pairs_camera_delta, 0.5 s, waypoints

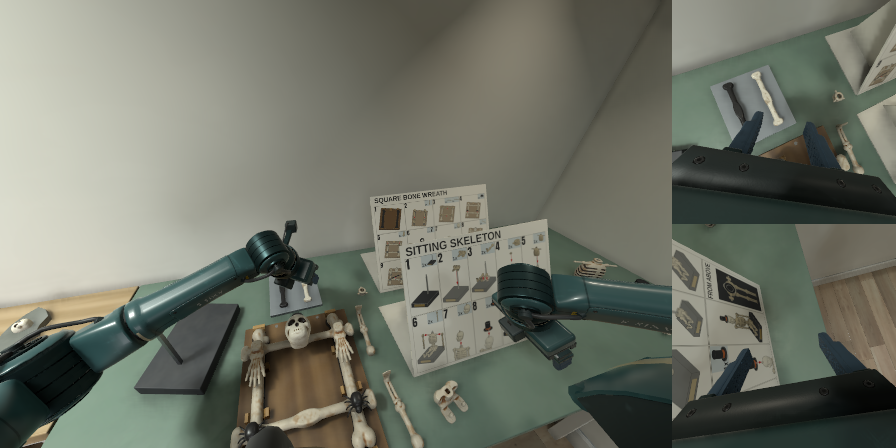R 393 225 446, 56 62 55, 23 53 -82, 92. L -85 136 588, 18 41 89, 93 22 -29, 57. Base. Camera 570, 0 -84 -55

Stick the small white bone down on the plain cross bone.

R: position x=+0 y=+0 z=+0 | L: position x=-4 y=+6 z=+41 rotation rx=+1.3 ry=-21.7 rz=-14.4 grip=-17 | base forward=+0 left=+0 turn_left=+0.0
